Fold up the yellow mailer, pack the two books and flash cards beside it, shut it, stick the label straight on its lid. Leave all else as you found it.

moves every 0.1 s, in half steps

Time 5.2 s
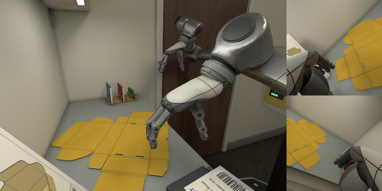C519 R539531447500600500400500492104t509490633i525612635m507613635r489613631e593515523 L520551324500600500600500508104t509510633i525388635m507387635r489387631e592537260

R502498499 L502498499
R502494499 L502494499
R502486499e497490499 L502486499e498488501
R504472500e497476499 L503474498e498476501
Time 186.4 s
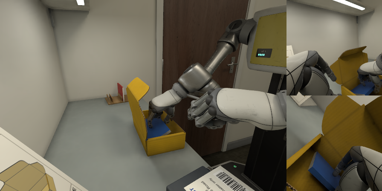C519 R512574376488596525404495473025t514521635i515578636m507545575r489544570e575552449 L535543329473575560591540492018t515473634i516425635m507453580r489456571e635460279

R494512501504500476500t499494498i501507499m500500502
Rt499494498i502508499m499502503
Rt499494499i503511500
Rt499492499i503513500
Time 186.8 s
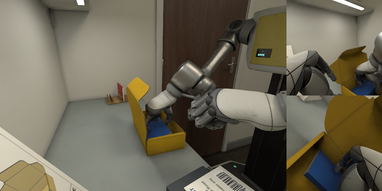C519 R512576376497596526404505473042t512510633i516589635m506546579r489543571e574550446 L535544329473575561591540492018t515473634i516425635m507453580r489456571e635460279

Rt499491500i502512500
Rt499496500i499503500
Rt500501501i498497501
R503472505498500508500t501506501i498492501e492496510
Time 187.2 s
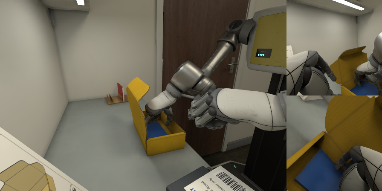C519 R512576376498596527404505473053t511503633i517597635m506547580r489543571e574550446 L535543329473575561591540492018t515473634i516425635m507453580r489456571e636460278

R506432510494500520500t501507501i499492500
R502418534492500526500t501508501i500491500
R492432564494500520500t501505500i500495500 L503496505
R479450585497500514500t501506500i500495500
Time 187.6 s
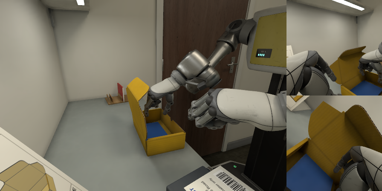C519 R511562382483596522404489473039t512512634i516587635m506547580r489543571e572551454 L535543329473575561591540492018t515473634i516425635m507453580r489456571e636460278

R472462597497500511500t501508500i500495500e484504578
R466464598497500511500t501510500i500495500
R465466596497500511500t501508500i500495500
R459466591501502509500t500501500i500495500
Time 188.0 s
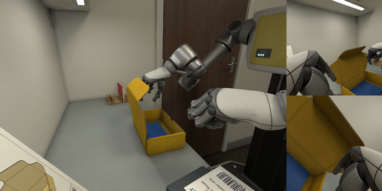C519 R504554402475595519406480473026t514522634i516582635m506547580r489543571e570552471 L535543329473575561591540492018t515473634i516425635m507453580r489456571e636460278

R450468587504502507500t500501500
R442466582t500499500i500499500e476474557
R439468580503502505500t500505499i500494499r500500499e475470555
R439470580503502505500t500501500i500499500r500500501
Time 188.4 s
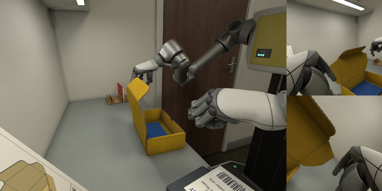C519 R491547420471593522406477474024t514522634i516578635m506547579r489543571e566548484 L535543329473575561591540492018t515473634i516425635m507453580r489456571e636460278

R443476584503500505500t500502500i500498500
R450484591503498505500t500507499i500493499m500500498r500500499
R458494596504498502500t500501500i500499500m500500501r500500499
R462502598504496502500t500498500i500502500r500500501
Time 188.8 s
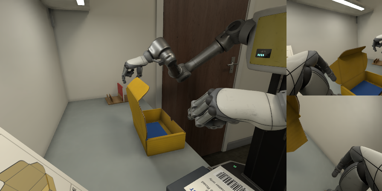C519 R480544439469592524407476472016t515527633i517573635m506546578r489543570e565544497 L535543329473575561591540492018t515473634i516425635m507453580r489456571e636460278

R467508600504494502500t499496501r500500501e514486573
R470510600e519486573
R470510600501496502500
R470510600504494502500
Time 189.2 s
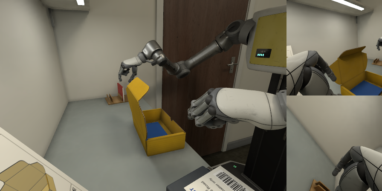C519 R472546460467591525408476468022t514523634i517577635m506547580r489543571e569541512 L535543329473575561591540492018t515473634i516425635m507453580r489456571e636460278

R470510600504494502500
R469508599504496502500
R471510598504496502500
R479506574
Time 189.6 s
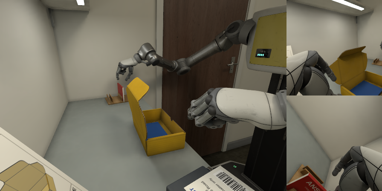C519 R465549481465590526410476464022t514523634i517577635m506547580r489543571e573538525 L535543329473575561591540492018t515473634i516425635m507453580r489456571e636460278

R492502533
R500498507
hold
hold
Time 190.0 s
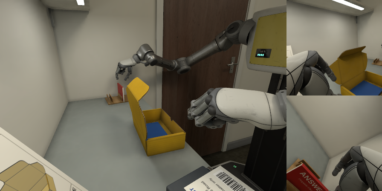C519 R463549485465590526410476464022t514523634i517577635m506547580r489543571e574537527 L535543329473575561591540492018t515473634i516425635m507453580r489456571e636460278

hold
hold
R505498497
hold
hold
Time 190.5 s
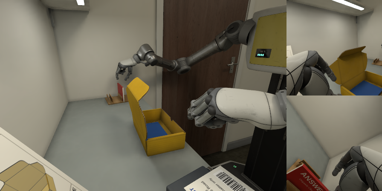C519 R464549485465590526410476464022t514523634i517577635m506547580r489543571e574537527 L535543329473575561591540492018t515473634i516425635m507453580r489456571e636460278

hold
hold
L501500506
L501502513500502500500
L497506523500504500500e490524499
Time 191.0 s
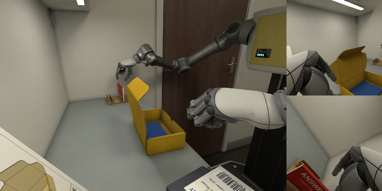C519 R464549485465590526410476464022t514523634i517577635m506547580r489543571e574537527 L535544330473575561591540492018t515473634i516425635m507453580r489456571e635460279

L495510534499506498500e491538496
L493512542501508497500e492544495
L493512549502508499500e492552495
L493510549503508501500e492564495
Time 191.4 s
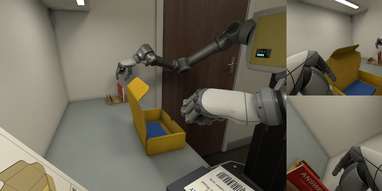C519 R464549485465590526410476464022t514523634i517577635m506547580r489543571e574537527 L533546339477575562591538487018t515473634i516425635m507453580r489456571e634469278

L494506551503508501500e499572494
Re498500497 L492502545501506502500e504578495
Re498500497 L494498536501504502500e510582494
Re497500495 L497492525501504502500e517586497
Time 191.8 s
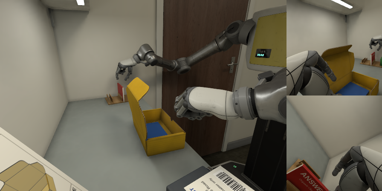C519 R464549485465590526410476464022t514523634i517577635m506547580r489543571e574537527 L531547348481574564590539482018t515473634i516425635m507453580r489456571e635484276

Re498500497 L498488513e524586497
L501486497502498503500e529584498
L504486484502496503500e533580501
L508488471500494504500e537576503
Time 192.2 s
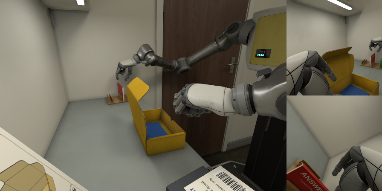C519 R464549485465590526410476464022t514523634i517577635m506547580r489543571e574537527 L530545348480574564590540483018t515473634i516425635m507453580r489456571e642501275

L510488459499492503500e540568504
L513490452499492503500e541564506
L515492448500492500500e537558508
L516494450500492500500e532544506
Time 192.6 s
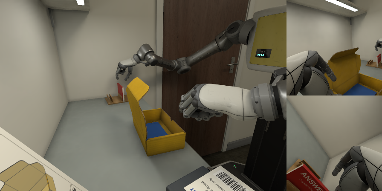C519 R464549485465590526410476464022t514523634i517577635m506547580r489543571e574537527 L532543337475574562590541488018t515473634i516425635m507453580r489456571e652515276

L516496457498494501500e527536507
L513498468498494501500e519524505
L510500478e509514504
L505498490e502508503
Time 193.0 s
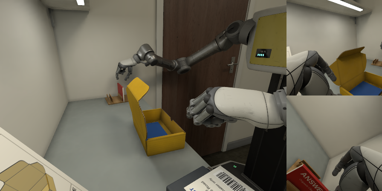C519 R464549485465590526410476464022t514523634i517577635m506547580r489543571e574537527 L535543330472574561591541491018t515473634i516425635m507453580r489456571e657520277

L503498498499500498500e499506503
Le494502501
L501498502500500500500
hold
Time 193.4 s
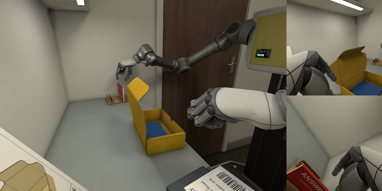C519 R464549485465590526410476464022t514523634i517577635m506547580r489543571e574537527 L535543329473575561591540491018t515473634i516425635m507453580r489456571e657520277

R495516496501498497500t500503500i499498500 L503498501
R483546487501498495500t501505499i500498500m500500499
R480564486501498495500t501510498i501493499m500500497r500500498
R489560490t501503500i500499500m500501500r500500499
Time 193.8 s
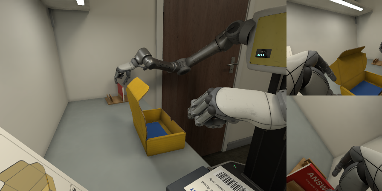C519 R461558483468591527410479462015t515529633i517575635m506547579r489543571e573539523 L535543329473575561591540491018t515473634i516425635m507453580r489456571e657520277

R499540498t500501501i499497501r500500501
R504518500500500500500t500499501i499498501m500500502r500500501
Ri500499500
Rt501509498i501492498m500500499r500500499
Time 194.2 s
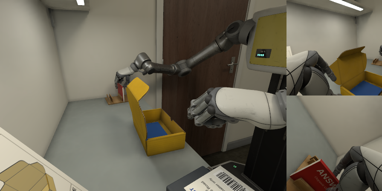C519 R461563483468591527410479462013t515530634i517572636m506547580r489543571e574541522 L535543329473575561591540491018t515473634i516425635m507453580r489456571e657520277

Rt500501500i500497500m500501500r500500501
Rt500502500i499496500r500500501
Rt500501501i500498501m500500501
Ri500495500
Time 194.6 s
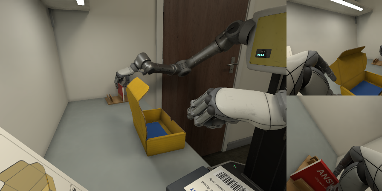C519 R461563482468591527410479462007t516534634i517568636m507547580r489543572e574541522 L535543329473575561591540491018t515473634i516425635m507453580r489456571e657520277

Rt501503500i501495500r500500499
Rt501504500i501494500
Rt501504500i501495500
Rt500504500i500494500
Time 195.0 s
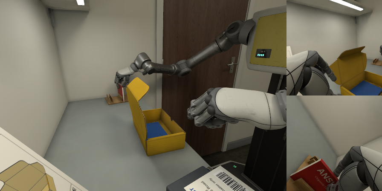C519 R461563483468591527410479462000t516538634i518561636m507547580r489543571e574541522 L535543329473575561591540491018t515473634i516425635m507453580r489456571e657520277

Rt500502500i500494500
Rt501505498i501494497m500500499
Rt501512496i502488495m500500497r500500497
Rt502518493i503484492m500500496
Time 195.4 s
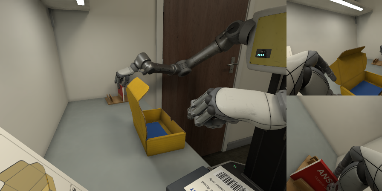C519 R461563483468591527410479462000t517539634i518559636m507547579r489543570e574541522 L535543329473575561591540491018t515473634i516425635m507453580r489456571e657520277

Rt502517494r500500497
Rt501517494m500500497r500500497
Rt501516495m500500497r500500497
Rt501516495m500500497r500500497
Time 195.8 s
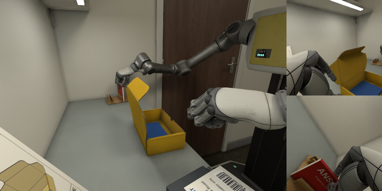C519 R461563483468591527410479462000t517540634i518558635m507547575r489544566e574541522 L535543329473575561591540491018t515473634i516425635m507453580r489456571e657520277

Rt501516494m500500497r500501497
Rt501516494m500500497r500501497
Rt501516494m500500497r500501497
Rt501516494m500500497r500501498
Rt501516494m500500497
R501496502t501516494m500501498r500502499
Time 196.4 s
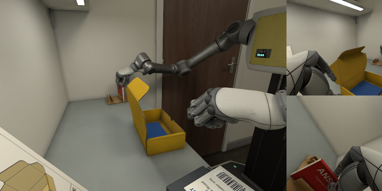C519 R461563483468591527410479462000t517540634i518558635m507548569r489545561e574541522 L535543329473575561591540491018t515473634i516425635m507453580r489456571e657520277

Rt501516494m500501498
Rt501516495
Rt501516495
Rt501516494
R502492499t501516494
R502468499t501516494
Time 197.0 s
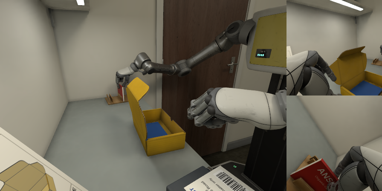C519 R460563483468591527410480462000t517540634i518559635m507549568r489547560e574541522 L535543329473575561591540491018t515473634i516425635m507453580r489456571e657520277

R503440501t501516494
R503416501t501516494
R509408495t500516494i503483493e474460507
R530420472499504505500t501516494e487480501
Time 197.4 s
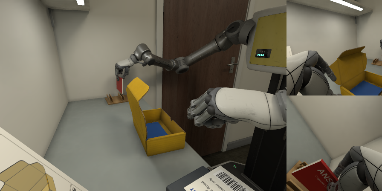C519 R461547482468591527410479462000t517540634i518558635m507549568r489547560e570534524 L535543329473575561591540491018t515473634i516425635m507453580r489456571e657520277

R555446448497508511500t500516494
R572474430495510515500t500516494
R579492422495512515500t500516494
R577500418495512515500t500516494
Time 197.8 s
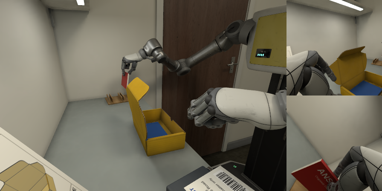C519 R474540469460588526410469469000t517540634i518558635m507549568r489547560e573541520 L535543329473575561591540491018t515473634i516425635m507453580r489456571e657520277

R573502416495510515500t500516494
R563502408496506512500t500516494
R554502401498502508500t500516494e492528432
R548502398499502505500t500516494e487520428
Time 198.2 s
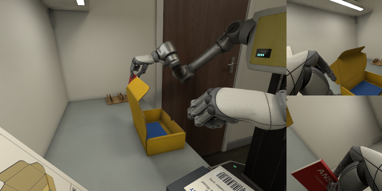C519 R487540450454585525412460474000t517540634i518558635m507549568r489547560e574550508 L535543329473575561591540491018t515473634i516425635m507453580r489456571e657520277

R545502397497500507500t500516494e488520423
R542502397497500507500t500516494e491520421
R541502398497500507500t500516494e492516418
R542500400498500508500t500516494e495512419
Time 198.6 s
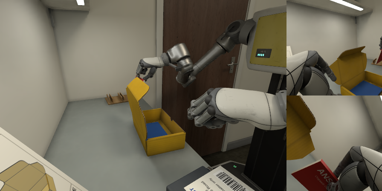C519 R496541427449583524414455476000t517540634i518558635m507549568r489547560e572554492 L535543329473575561591540491018t515473634i516425635m507453580r489456571e657520277

R543502398498500508500t500516494e497510418
R542504400498500508500t500516494e500508420
R539510399496498509500t500516494e506508421
R537514400496498512500t500516494e511508425
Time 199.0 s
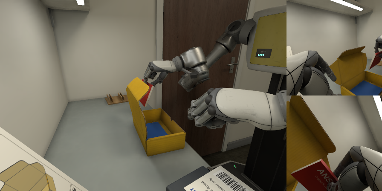C519 R504542405444580523418449476000t517540634i518558635m507549568r489547560e573556475 L535543329473575561591540491018t515473634i516425635m507453580r489456571e657520277

R538518402495500515500t500517494e515506428
R538520402494500518500t500517494e516504430
R536526405494498518500t500517494e519502435
R525542426494498518500t500516494e521506457
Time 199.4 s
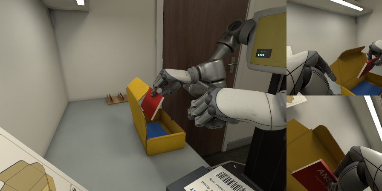C519 R512547383435573520424438478000t517540634i518558635m507549567r489547560e577557460 L535543329473575561591540491018t515473634i516425635m507453580r489456571e657520277

R512556455494498520500t500516494e519510481
R499564479494500518500t500517494e516514500
R493560493494500513500t500517494e510510505
R489548497496498509500t500517494
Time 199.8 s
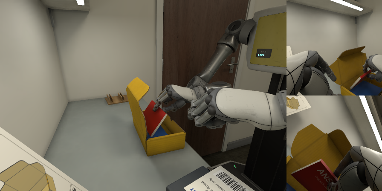C519 R512559376426565518433428481000t517540634i518558635m507549567r489547560e580559457 L535543329473575561591540491018t515473634i516425635m507453580r489456571e657520277

R488536500t500517494
R494518501t500517494
R498504501498500501500t500517494
Rt500517494
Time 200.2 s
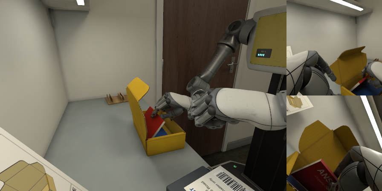C519 R510564375424563517435427481000t517540634i518558635m507549567r489547560e581560458 L535543329473575561591540491018t515473634i516425635m507453580r489456571e657520277

Rt500517494
Rt500517494
Rt500517494
R501496506t500517494
Rt499517494
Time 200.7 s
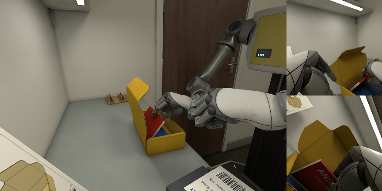C519 R510564376424563517435426481000t517540634i518558635m507549567r489547560e581560458 L535543329473575561591540491018t515473634i516425635m507453580r489456571e657520277

R500498504t499517494
Rt499517494i503484494
Rt499517494
Rt499517494
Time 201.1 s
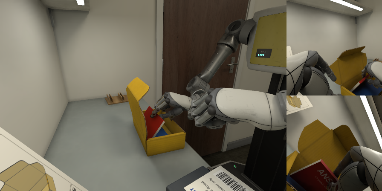C519 R510564376424563517435426481000t517540634i518558636m507549567r489547560e581560458 L535543329473575561591540491018t515473634i516425635m507453580r489456571e657520277

R502500503501498495500t500508498i501492497
R505500504501496486500t500499500i499500500
R505502504501496478500
R505502504500496474500i500501500
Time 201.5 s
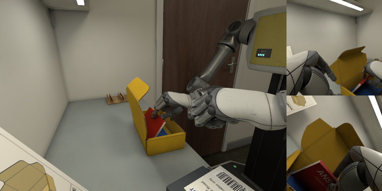C519 R511565376432571516427435479001t516537634i517559636m507549567r489547560e581560459 L535543329473575561591540491018t515473634i516425635m507453580r489456571e657520277

R503506505502496473500i500499499
R503510505505498469500i500500499
R504512502507498465500t500499500i500503500
R503512501507498465500t499495500i499509500m500500502r500499502e492488479
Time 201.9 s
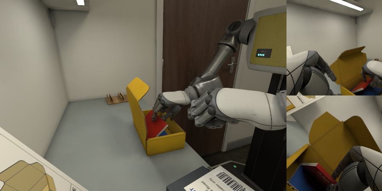C519 R512568376450585518414455475003t516536634i518562635m507549567r489547560e582560456 L535543329473575561591540491018t515473634i516425635m507453580r489456571e657520277

R503514501505498466500t499497500i499506500
R501516502505500466500t499494500i499507500m500499505r500498505
R499516503507500465500t499497499i499502500m500499505r500498505
R498516501507498465500t499494499i499505500m500499507r500499506
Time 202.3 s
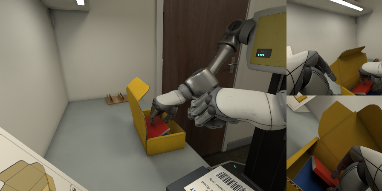C519 R513573376473594522406479473014t515528634i516570635m507548573r489544566e581558451 L535543329473575561591540491018t515473634i516425635m507453580r489456571e657520277

R496514500505498466500m500499505r500499505
R493516500505500466500t499495500i500505500m500500505
R493514500504500472500t499495499i501506499r500499502
Rt499496499i501509500m500500502r500500501
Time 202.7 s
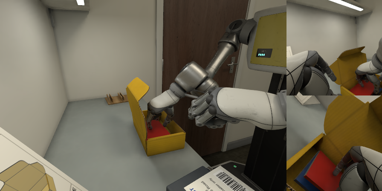C519 R512575376492597525404500472029t513518634i516579635m507547579r489543571e578554446 L535543329473575561591540491018t515473634i516425635m507453580r489456571e657520277

Rt499494499i501510500r500500501
Rt499493500i500509500m500500501
hold
Rt500499501
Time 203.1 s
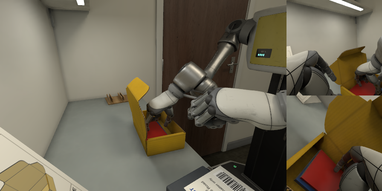C519 R512575376493597525404500472041t512511633i516589635m507547580r489543571e578553445 L535543329473575561591540491018t515473634i516425635m507453580r489456571e657520277

R502492503t501505500i500498500
R504456507496500509500t500502500i500499500
R505420520494500518500t500505500i500495500m500500499r500500499e484494517
R496420551497500518500t500498500i500499500m499500500r500500501e479498539
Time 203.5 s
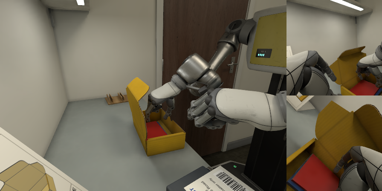C519 R512565378485596522404491472035t513515634i516586635m507547580r489543571e577553447 L535543329473575561591540491018t515473634i516425635m507453580r489456571e657520277

R483438583499502514500t500502500i500496500r500500501e480504559
R473454601500502512500t501504500i500495500m500500501e483508571
R471462607500502512500t502508500e487508578
R470470608503502512500t501508500i500496500r500500499e491506581
